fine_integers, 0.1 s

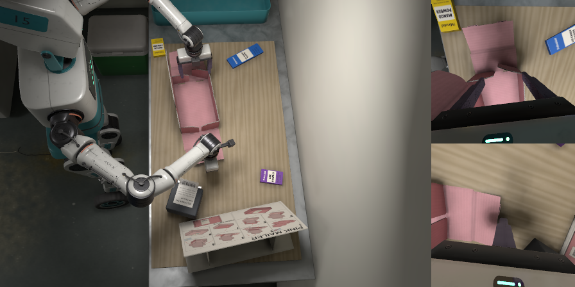R 511 -328 32, 0 0 -100, -1 -100 0, 0. L 535 75 96, 3 -1 -100, 100 0 3, 107. Base. Camera 380 -797 1616, 11 33 -94, 98 -20 4
51111,-32792,3185,31402,-178,-17,0,53452,7461,9640,22072,21980,219,10730,0,0,0

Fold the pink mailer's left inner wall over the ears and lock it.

51198,-32763,3112,31402,-175,-43,0,52495,7555,7821,22271,22109,-67,10806,-12,11,5
